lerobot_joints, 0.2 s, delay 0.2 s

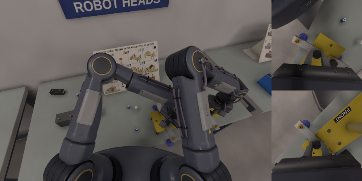R joints -26 61 -89 111 59 60 121, 371 -403 960, 0 0 -100, 36 93 0, 26. L joints -23 70 49 95 -64 70 -127, 302 -163 960, 0 1 -100, 74 68 1, 26. Torso joints 591. Base. Head 1 54. Camera 46 1 1596, 59 2 -81, 3 -100 0
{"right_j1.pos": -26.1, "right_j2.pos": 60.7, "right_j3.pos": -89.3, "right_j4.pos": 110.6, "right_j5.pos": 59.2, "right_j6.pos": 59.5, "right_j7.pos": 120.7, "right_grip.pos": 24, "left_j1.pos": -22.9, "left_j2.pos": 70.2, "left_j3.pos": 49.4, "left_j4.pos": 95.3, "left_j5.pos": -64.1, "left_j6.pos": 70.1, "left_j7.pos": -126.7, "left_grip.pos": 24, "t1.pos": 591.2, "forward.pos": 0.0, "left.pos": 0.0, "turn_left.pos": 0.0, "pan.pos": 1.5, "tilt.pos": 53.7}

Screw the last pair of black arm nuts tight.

{"right_j1.pos": -26.0, "right_j2.pos": 60.8, "right_j3.pos": -89.2, "right_j4.pos": 110.6, "right_j5.pos": 59.4, "right_j6.pos": 59.6, "right_j7.pos": 121.2, "right_grip.pos": 36, "left_j1.pos": -22.9, "left_j2.pos": 70.2, "left_j3.pos": 49.4, "left_j4.pos": 95.3, "left_j5.pos": -64.0, "left_j6.pos": 70.2, "left_j7.pos": -126.8, "left_grip.pos": 36, "t1.pos": 591.2, "forward.pos": 0.0, "left.pos": 0.2, "turn_left.pos": 0.0, "pan.pos": 1.5, "tilt.pos": 53.7}
